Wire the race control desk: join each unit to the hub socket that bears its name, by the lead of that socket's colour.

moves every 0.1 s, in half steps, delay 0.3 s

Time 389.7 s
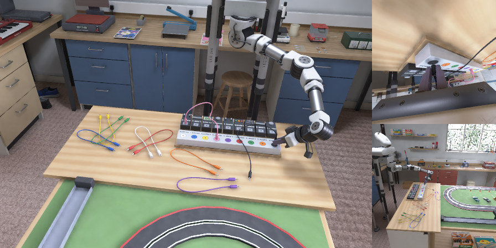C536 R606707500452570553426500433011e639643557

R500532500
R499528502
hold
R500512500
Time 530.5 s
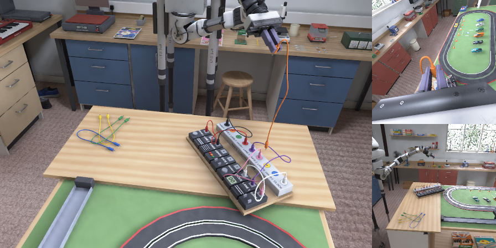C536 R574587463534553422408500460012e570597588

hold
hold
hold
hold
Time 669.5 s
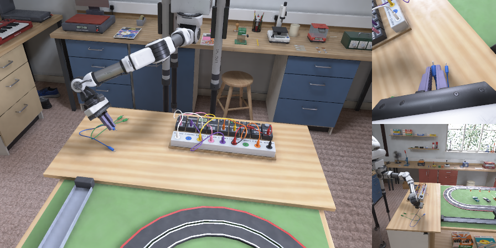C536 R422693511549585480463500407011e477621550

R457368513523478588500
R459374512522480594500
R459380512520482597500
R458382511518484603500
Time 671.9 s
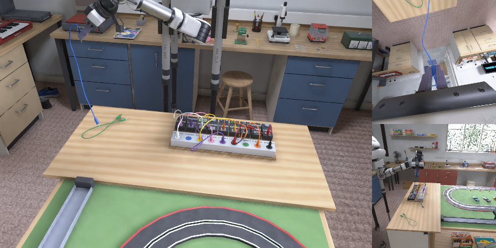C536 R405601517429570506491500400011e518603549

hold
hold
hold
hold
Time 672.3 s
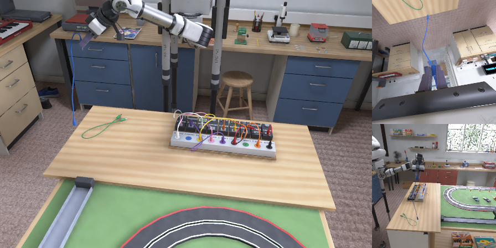C536 R405605517429570506491500400011e519605548

hold
hold
hold
hold
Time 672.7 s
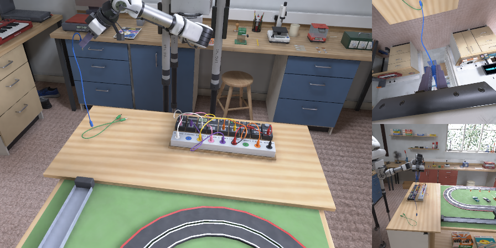C536 R405605516429570506491500400011e519605548

hold
hold
hold
hold
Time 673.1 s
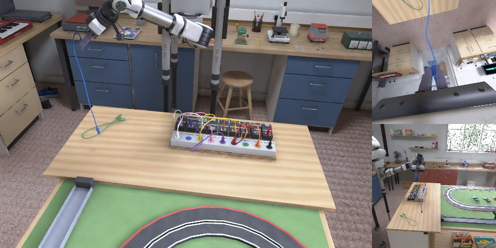C536 R405606516429570506491500400011e519605548

hold
hold
hold
hold
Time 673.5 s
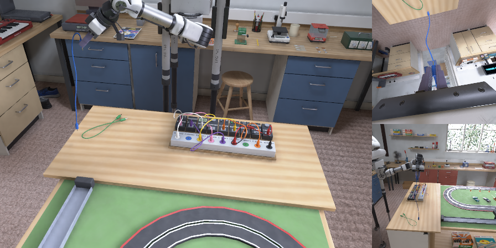C536 R405606516429570506491500400011e519605548

hold
hold
hold
hold
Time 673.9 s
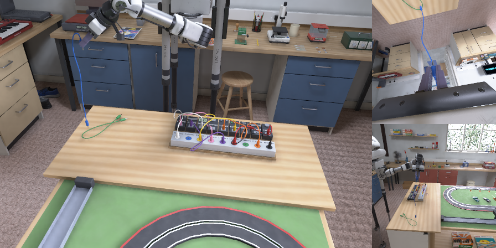C536 R405606516429570506491500400011e519605548

hold
hold
hold
hold
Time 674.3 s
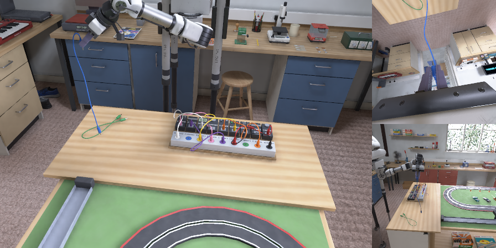C536 R405606516429570506491500400011e519605548

hold
hold
hold
hold
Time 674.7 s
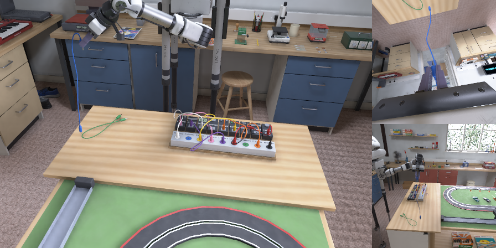C536 R405606516429570506491500400011e519605548

hold
hold
hold
hold
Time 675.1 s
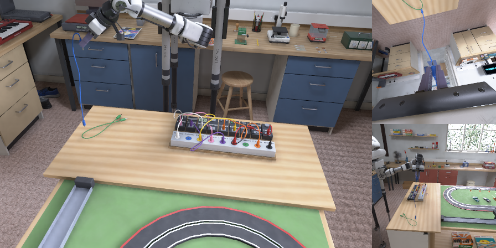C536 R405606516429570506491500400011e519605548

hold
hold
hold
hold
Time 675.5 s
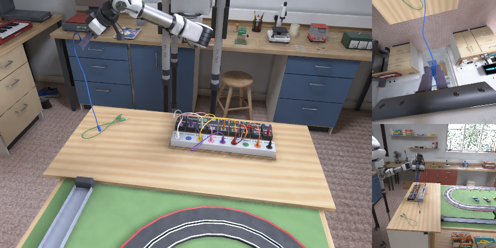C536 R405606516429570506491500400011e519605548

hold
hold
hold
hold
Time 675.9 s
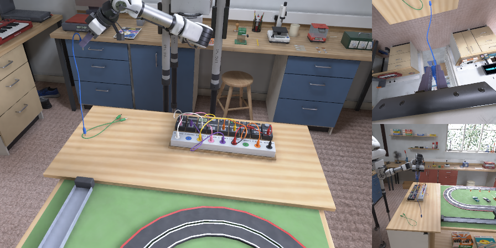C536 R405606516429570506491500400011e519605548

hold
hold
hold
hold
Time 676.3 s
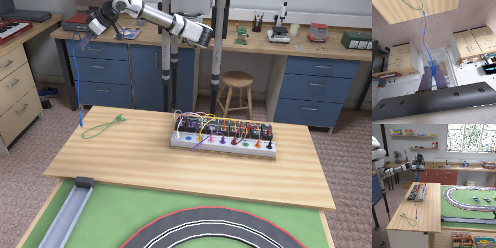C536 R405606516429570506491500400011e519605548

R508500498499506494500
R517498496498512487500
R527496491495522478500
R533494488492528471500
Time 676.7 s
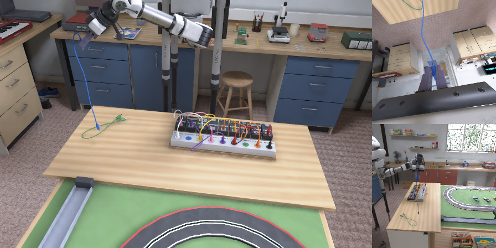C536 R406606516430571507490500401011e519605548

R537494485487532468500
R537492483484534469500
R537492478480540468500
R541492471477546465500
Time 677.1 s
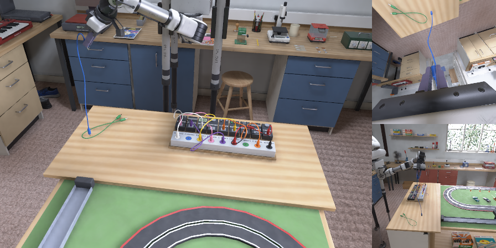C536 R412605514445583514472498404011e510599550

R547490463470556460500
R549486455465566457500
R548484450462572460500
R542482444458574465500
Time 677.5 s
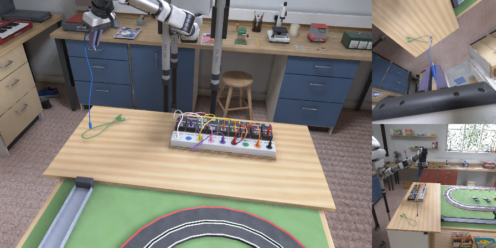C536 R420603508471595513442494418011e495591554

R535484437456576473500
R526484431454578479500
R518486429456578487500
R511488434462576493500
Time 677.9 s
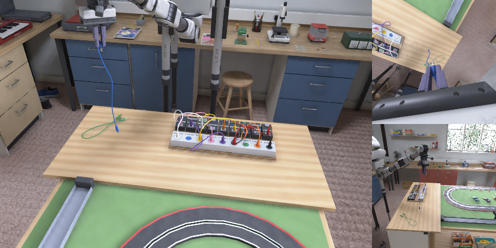C536 R428600497496600493409494459009e482586561

R505488439467568496500
R499490448472560499500
R498492454477552500500
R498494461480546502500e531516484
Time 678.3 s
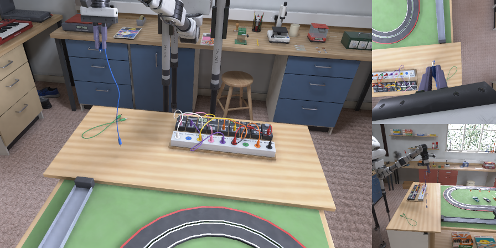C536 R431597484493595469401496511011e491585559

R498494466483542504500e527518484
R498494468487536506500
R498494477490526505500
R500496486493518503500
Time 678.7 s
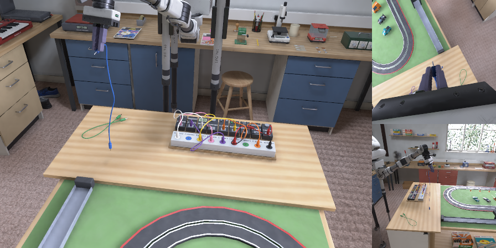C536 R430596476480589460410499543011e498587556

hold
hold
hold
hold
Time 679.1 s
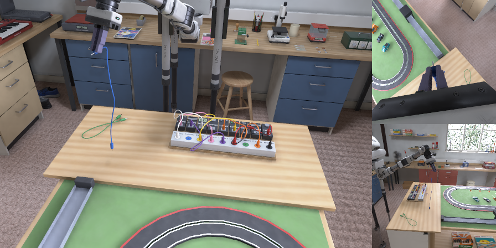C536 R430595472472587458417500556011e500588555

R500500500
hold
hold
hold
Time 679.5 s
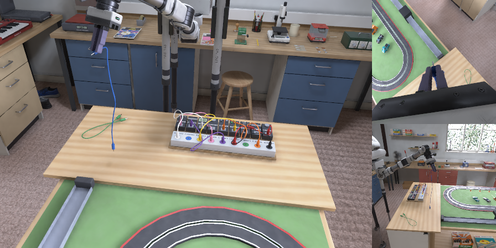C536 R430595472472587459417500556011e500588555

hold
hold
hold
hold
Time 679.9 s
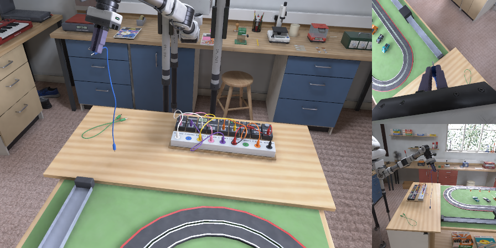C536 R430595472472587459417500556011e500588555

hold
hold
hold
hold
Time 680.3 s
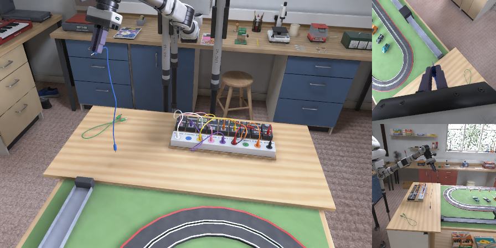C536 R430595472472587459417500556011e500588555

hold
hold
hold
hold
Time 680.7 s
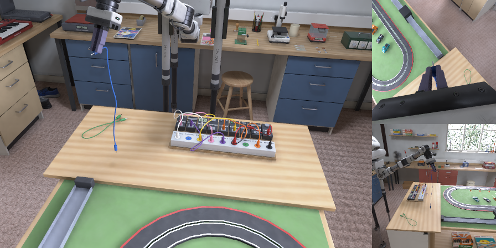C536 R430595472472587459417500556011e500588555

hold
hold
hold
hold
